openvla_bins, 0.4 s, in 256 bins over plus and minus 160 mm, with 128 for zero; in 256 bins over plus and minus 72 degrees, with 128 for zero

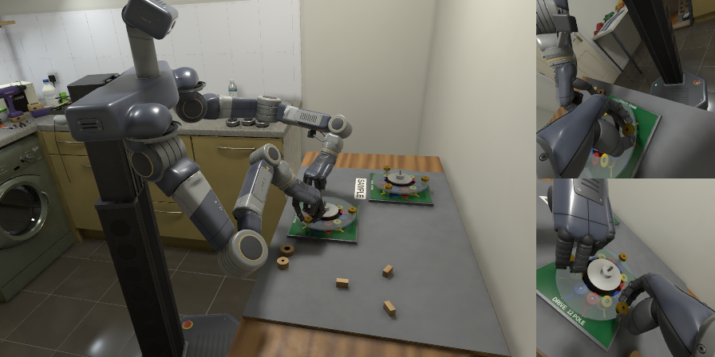R 121 118 1140, 7 88 46, 99 -3 -11, 18, tips 14 30 124, 24 62 125, 6 64 125, -10 43 56, -22 42 51. L 157 51 1267, 6 89 45, 73 -35 59, 17, tips 15 -31 124, 24 -62 125, 6 -64 125, -10 -42 56, -22 -42 51. Base. Camera 707, -6 -89 -45

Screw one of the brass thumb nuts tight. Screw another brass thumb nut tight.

129 128 128 125 103 116 58 126 116 131 128 134 129 128 135 130 128 128 128 128 128 128 128 128 128 127 105 117 56 128 143 132 129 119 130 128 120 131 128 129 128 128 128 128 128 128 128
